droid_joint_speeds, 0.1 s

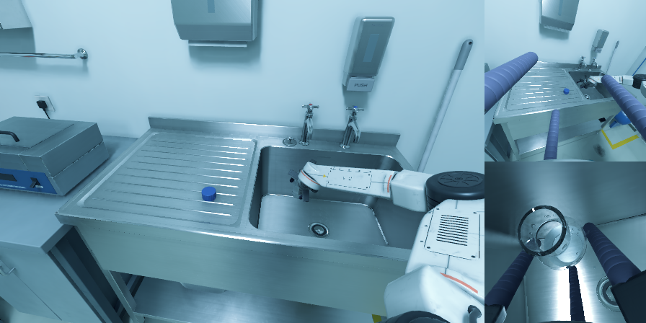R joints 104 84 51 87 37 49 28, 612 -735 132, 48 -44 -76, -30 -90 33, 82. L joints 151 73 52 124 -6 -25 158, 542 107 647, 43 -90 -7, -81 -42 41, 116. Torso joints 644. Camera 127 -54 804, 67 -49 -56, -59 -81 0

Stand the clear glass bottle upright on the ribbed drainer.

[0.39, 0.47, 0.23, 0.62, -0.26, 0.76, -0.55, 0.41, -0.01, 0.00, 0.01, -0.01, 0.01, 0.00, -0.01, 0.00, 0.000]
